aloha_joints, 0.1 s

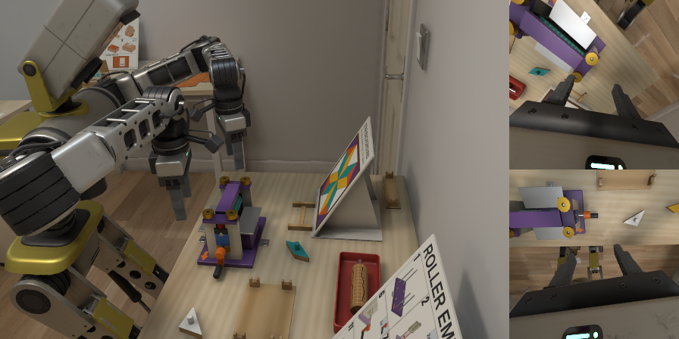R joints 124 51 -102 127 116 -89 70, 317 -167 997, 0 1 -100, 7 -100 -1, 70. L joints 105 24 -89 101 105 -94 -82, 398 47 982, 0 0 -100, -34 94 0, 70. Torso joints 336. Base. Camera 535 -863 1456, -9 87 -49, 100 5 -8
[1.838, 0.417, -1.555, 1.769, 1.835, -1.640, -1.435, 0.63, 2.164, 0.886, -1.776, 2.221, 2.026, -1.553, 1.226, 0.63, 0.336, 0.000, 0.000, 0.000]

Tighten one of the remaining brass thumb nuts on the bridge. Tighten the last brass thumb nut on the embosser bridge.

[1.897, 0.493, -1.580, 1.857, 1.886, -1.626, -0.938, 0.63, 2.173, 0.992, -1.707, 2.269, 2.061, -1.649, 0.796, 0.63, 0.336, 0.000, 0.000, 0.000]
